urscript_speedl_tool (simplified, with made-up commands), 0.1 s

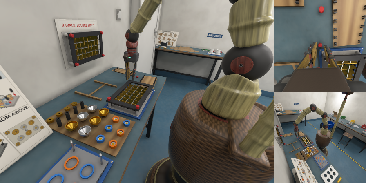R -26 360 818, 0 100 0, 93 0 -36, 26. Base. Camera 412, 4 50 86, 100 -7 0

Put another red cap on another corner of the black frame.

speedl(in_tool([-0.005, 0.003, 0.019, 0.00, 0.00, 0.00]), a=5)
rq_move(205)
set_base([0.000, 0.000, 0.00])
